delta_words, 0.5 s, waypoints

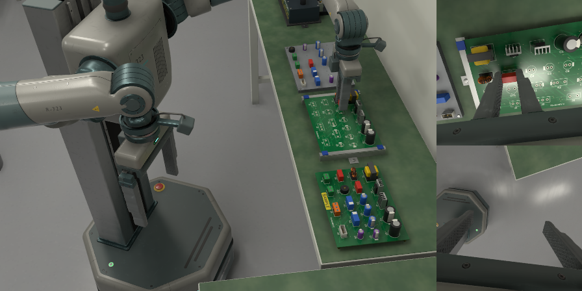R -177 773 683, 0 100 0, -37 0 -93, 128. L 291 986 1193, 0 100 0, 8 0 -100, 25. Base. Camera 1039, -5 69 72, 100 7 0

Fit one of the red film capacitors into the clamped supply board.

R right 0 tipaway 0 L down 6 tipaway 0 close 25 B499500500
